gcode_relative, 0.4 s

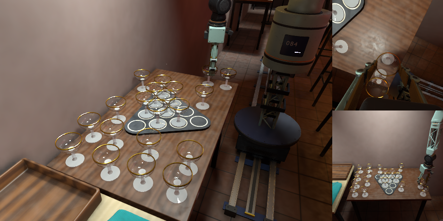R 402 -404 103, 0 0 -100, -97 -26 0, 85. Base. Camera 1615 -164 647, -75 -33 -57, -40 92 0

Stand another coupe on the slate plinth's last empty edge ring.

G91 G1 X1.3 Y-0.1 Z39.9 A0.0 B0.0 C0.0 S75.2
